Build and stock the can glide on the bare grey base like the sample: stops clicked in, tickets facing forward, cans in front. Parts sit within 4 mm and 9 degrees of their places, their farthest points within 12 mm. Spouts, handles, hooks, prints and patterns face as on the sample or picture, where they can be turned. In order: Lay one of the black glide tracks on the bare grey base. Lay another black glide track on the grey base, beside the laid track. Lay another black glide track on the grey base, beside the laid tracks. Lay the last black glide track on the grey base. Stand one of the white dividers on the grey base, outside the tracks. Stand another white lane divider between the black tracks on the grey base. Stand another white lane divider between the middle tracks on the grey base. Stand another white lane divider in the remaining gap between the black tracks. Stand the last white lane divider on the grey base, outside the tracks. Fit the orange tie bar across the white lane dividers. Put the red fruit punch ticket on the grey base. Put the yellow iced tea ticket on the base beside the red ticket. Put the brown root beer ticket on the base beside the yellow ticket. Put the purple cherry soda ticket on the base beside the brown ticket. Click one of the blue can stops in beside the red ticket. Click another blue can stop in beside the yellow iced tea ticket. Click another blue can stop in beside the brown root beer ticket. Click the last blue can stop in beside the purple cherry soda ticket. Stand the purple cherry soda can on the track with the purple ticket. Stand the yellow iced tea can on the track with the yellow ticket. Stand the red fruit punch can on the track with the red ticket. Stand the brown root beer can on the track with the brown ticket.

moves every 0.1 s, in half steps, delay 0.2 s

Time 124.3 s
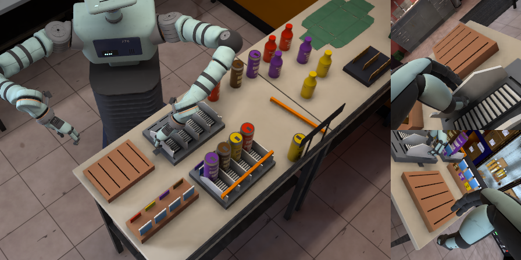C555 R387831475500600500589500455047t513510604i520568605m505569605e314806531 L469858487491599513576498565017t513475604i520445605m505445605e533787549

Li499504500m498505499
Lt500494500m499505499
Lt501493500i500504500m500505499
Lt501493499i500504499m500505499
Lt501491498i499505499m500505499
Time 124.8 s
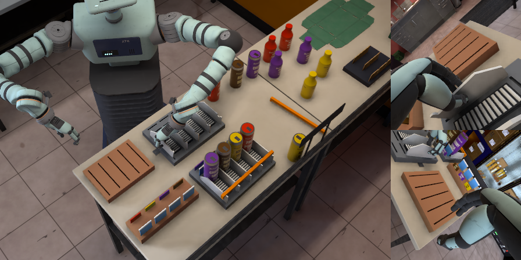C555 R387831475500600500589500455047t513510604i520568605m505569605e314806531 L469858487491599513576498565010t513472604i518448605m503449605e533787549

Lt501490497i499505498m500506498
Lt500489497i499505499
Lt500488496m500506497
Lt500487495m501507496
